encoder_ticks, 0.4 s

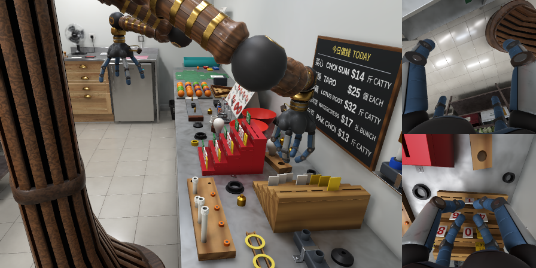R joints 63 61 -102 90 61 -79 99, 654 -383 134, -1 1 -100, 40 -92 -1, 36, tips 0 -28 179, 27 0 178, 0 28 179, -27 0 179. L joints -23 63 109 139 -58 -98 -28, 299 502 279, 0 0 -100, 0 -100 0, 195, tips 0 110 179, 110 0 179, 0 -110 179, -110 0 179. Torso joints 620. Base. Camera -86 -1006 602, 46 79 -39, 87 -50 2
2766,2744,890,3068,2745,1145,3170,36,0,-28,179,27,0,178,0,28,179,-27,0,179,1788,2766,3292,3627,1386,928,1728,195,0,110,179,110,0,179,0,-110,179,-110,0,179,620,0,0,2048

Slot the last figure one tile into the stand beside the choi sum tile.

2772,2724,885,3042,2723,1161,3185,36,0,-28,179,28,0,178,0,28,179,-28,0,178,1788,2766,3292,3627,1386,929,1728,195,0,110,179,110,0,179,0,-110,179,-110,0,179,620,0,0,2048
